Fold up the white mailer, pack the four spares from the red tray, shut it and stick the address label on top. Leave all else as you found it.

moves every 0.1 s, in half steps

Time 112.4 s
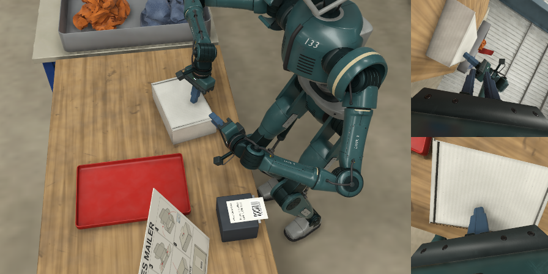C551 R495813548480598492429491570000e495753627 L511791511446510583473404494020e614802455

R500504500
hold
hold
R496450511e500470510 L498496488487490485525
R492408528500500497500e506450529 L498492476473482468500e500424438
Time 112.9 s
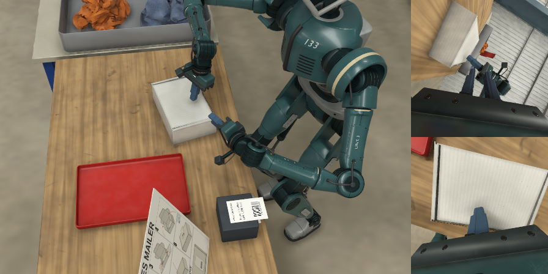C551 R494806550480598492429491570000e495751628 L511790510443519580467406498025e614800453

R478416565502500496500 L502486467467478460500e492404434
R464458600502500493500 L502488467468478459500
R456486620504500492500 L500490466468476459500
R454490624504500492500 L501488463467476460500
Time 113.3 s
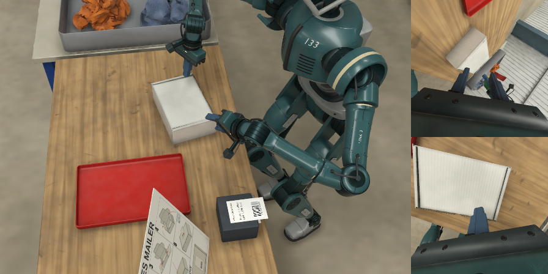C551 R487798571485599494429493570000e501747646 L511788503442553562440421511045e611782442

R456492622502500493500 L503488463467476460500
R456492622502500493500 L506488464468476459500
R456492622504500492500 L509488461468476459500
R457492614505500493500 L513488456467474460500
